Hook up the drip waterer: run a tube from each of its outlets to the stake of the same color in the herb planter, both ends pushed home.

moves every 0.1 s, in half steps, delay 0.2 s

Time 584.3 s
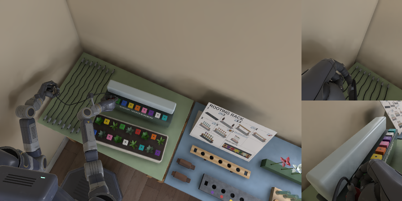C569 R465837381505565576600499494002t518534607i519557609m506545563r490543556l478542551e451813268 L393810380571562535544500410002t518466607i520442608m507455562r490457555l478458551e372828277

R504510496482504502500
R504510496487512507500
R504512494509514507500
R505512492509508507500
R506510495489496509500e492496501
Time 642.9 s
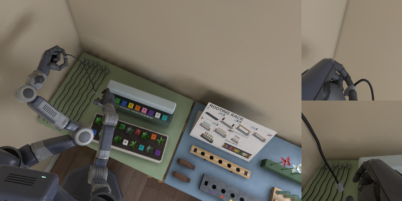C569 R449820375436568536550500587017t517525607i517570608m506544574r490540566l479539559e455817263 L426724382575544549533538414001t518465606i518442608m507455562r490457555l478458551e441767306

R479504512
R481502510
R490500505
R496498500
hold
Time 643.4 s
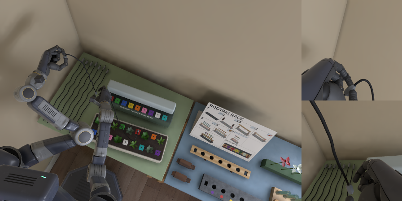C569 R443821379436568536550500587017t517525607i517570608m506544574r490540566l479539559e454816265 L426724382575544549533538414001t518465606i518442608m507455562r490457555l478458551e441767306

hold
R500500498t501504500i501495500
R498502500500502498500t501505500
Ri501494500
Ri500494500
Ri501494500
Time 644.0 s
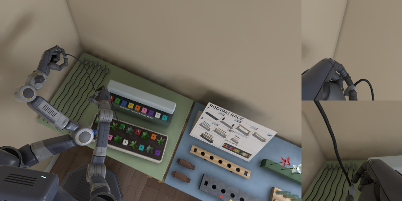C569 R443821380437568537551500586013t517527607i517567608m506544574r490540566l479539559e453815265 L426724382575544549533538414001t518465606i518442608m507455562r490457555l478458551e441767306

Rt500501500i501494500
Rt500502499i501494499
Rt500504500i500494500
Rt500504500i500494500
Rt500504498i500496497m500500499
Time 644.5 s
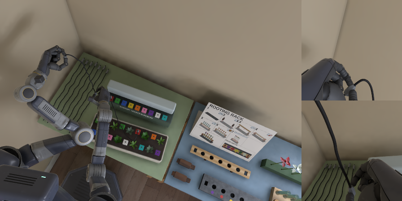C569 R443821380437569537551500586005t518531607i519558608m506544574r490540566l479539559e453815265 L426724382575544549533538414001t518465606i518442608m507455562r490457555l478458551e441767306

Rt501510494i502490493m500500497r500500497l500501498
Rt502516490i504485488l501500497
Rm500500497r500500497l501501497
Rt501517490i504483489m500500497r500500497l501501498
Rm500500497l501501498
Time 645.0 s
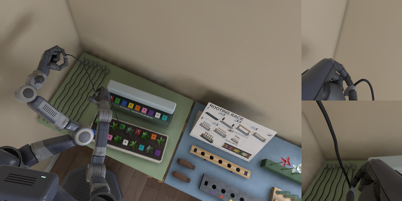C569 R443821380437569537551500586002t518533607i518557608m506544572r490541564l478539557e453815265 L426724382575544549533538414001t518465606i518442608m507455562r490457555l478458551e441767306

Rt501518489i504482488m500500497r500500497l500500498
R506492495t501519489m500500497l500500498 L502502496498500500500
R515486489m500500497r500501497l500500498 L504506496
R527478484 L506510497496500498500
R536470481502502502500m500500497r500501497l500501498 L508514495496500496500
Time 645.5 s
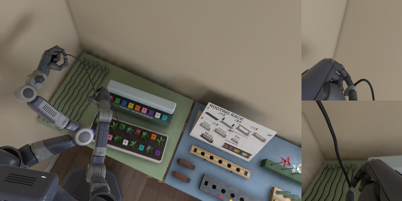C569 R444820379437569537551500586002t519533607i519556608m506544567r490540560l479540554e454816265 L426725382575545548533537413001t518465606i518442608m507455562r490457555l478458551e441768305

R544460476 L512520495494498496500
R553454472500504502500 L512526495492498495500
R563446469t500519488m500501499r500501499l500501499 L514530495492498495500
R567440466500504500500 L516532495492498495500
R567440464502504500500 L519532494492498495500
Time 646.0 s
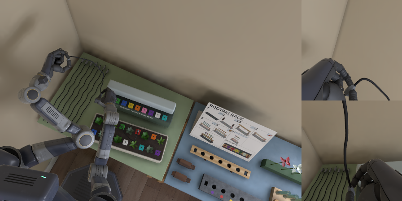C569 R454812375437568539553500585002t519533607i519556608m506544563r490541557l478541551e456816265 L428730382576544547535532412001t518465606i518442608m507455562r490457555l478458551e442771302

R565444465502504502500 L515530493490498495500e508516473
R567442466 L515532493491498493500e506512472
R569440464500504502500 L516532495491498493500
R567442466 L516532495490498495500
R565444467500504500500 L516530495492498495500
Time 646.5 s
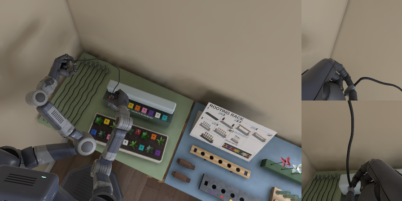C569 R474795365438566542556500583003t518533607i519557609m506545563r490542556l478542551e462813272 L434740381578544544539522410001t518465606i518442608m507455562r490457555l478458551e444777294

R567442466502504500500e525468540 L514532495492498495500
R567440464502504502500 L515534493490498495500
R565440465500504502500 L514532495491498493500
R565442467500504500500 L514530495493498493500
R565444465500504500500 L516532495492498495500
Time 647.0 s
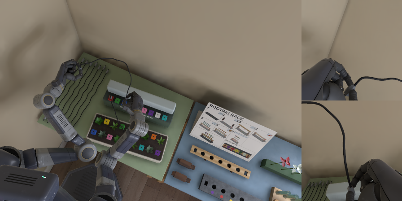C569 R491781357439565545559500581003t518533607i519557609m506545563r490542556l478542551e467806280 L438748380579544542541513410001t518465606i518442608m507455562r490457555l478458551e444781288

R567442464500504502500 L517532493490498495500
R561440467502504502500 L521532492490498495500
R553442470502504500500 L527532490493498493500
R540442475504508498500 L542532484495508494500
R528438480508512495500 L558532477498518496500t500493497i502508495e493518469
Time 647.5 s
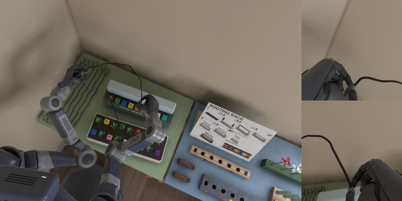C569 R510765348440564548562500578003t518533607i519557609m506545563r490542556l478542551e480794289 L443757379581543540543503410001t518465606i518442608m507455562r490457555l478458551e443786282

R515438485511514493500 L569532474500522496500e493518465
R509442487512514495500 L575530472500522496500e491522469
R507442487512514495500 L579530471500522496500e486524477
R509438489513514493500 L581532469500524496500e486522477
R507438489513514493500 L581532469501524494500e488518479
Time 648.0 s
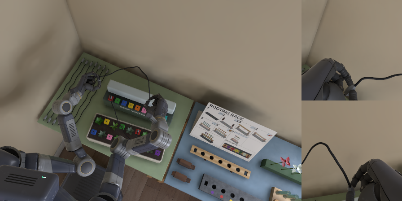C569 R518749344448562558570492571003t518533607i519557609m506545563r490542556l478542551e486785293 L460766373588540527530500405001t518465606i519442607m507455562r490457555l478458551e441791272

R507442489510514495500 L579530471501522494500
R505440488510514495500 L579530471500522496500
R507438487513516493500 L581532469500524496500
R507440489513516493500 L581532469500524496500
R505442488511514493500 L579530471500522496500t500492496
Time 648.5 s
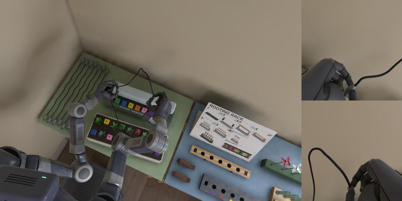C569 R521732341460558571578481560003t518533607i519557609m506545563r490542556l478542551e488778296 L483775365593536507508499400001t518465606i519442607m507455562r490457555l478458551e438797267

R505442488510512495500 L579530471501522494500i501509495e498502502
R507440489512514495500 L581532469501522494500i501508495
R507442489513514493500 L579530471500522496500t501490495i502510494
R505446490511514493500 L572528474500520496500t501488494i502512493
R503454492508512495500 L560522477500518496500t501486493i502513492
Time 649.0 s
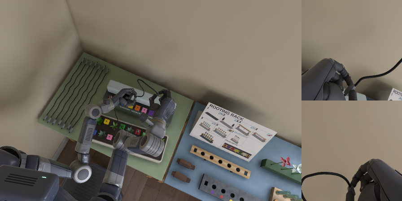C569 R524716339474551582584471546003t518533607i519557609m506545563r490542556l478542551e490770298 L506784356594532487486499401001t518465606i519442607m507455562r490457555l478458551e436799266

R501462492508508497500 L548518482500514496500t502485491i502515490
R501470494506506497500 L535512485500510498500t502485492
R498478496504504498500 L525508488500508498500t501490495i502511493r499499500
R498486496 L513504493t500494497i500508495
R496494498502502500500 L502500498
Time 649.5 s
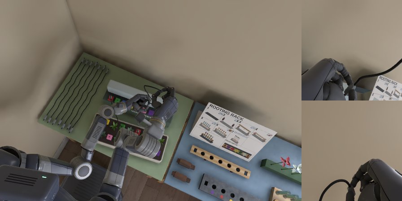C569 R526705337484546587586464535003t518533607i519557609m506545563r490542556l478542551e492764298 L523790350592529472471500404001t518464606i519442607m507455562r490457555l478458551e436799270

hold
hold
hold
hold
hold
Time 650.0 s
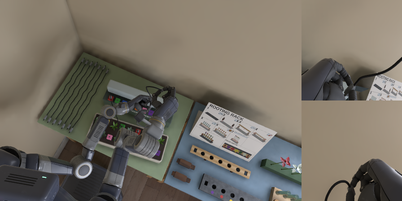C569 R527703337486545588587463533003t518533607i519557609m506545563r490542556l478542551e492763299 L525791349591529470469500405002t518465606i518442607m507455562r489456556l478458551e436798271

R494498497 L496496498
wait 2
R496498500
hold
Lt501495499i501505498
Lt500499500i500501500
Lt500501500i500499500
Lt500503500i500497500
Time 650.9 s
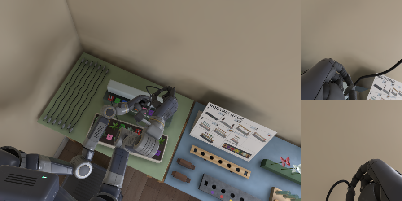C569 R526703337485545588587463533003t518533607i519557609m506545563r490542556l478542551e491763299 L525790349591529471469500405002t518465606i518442607m507455562r489456556l478458551e436798271

Lt500504500i500496499
Lt500506500i499493500m500501502r500501501l500501501
Lt499513500i498486500m500501506r500502505
Lt496518506i497481506m500501509r500501504l501502505
Lm500501507r500502507l501501503
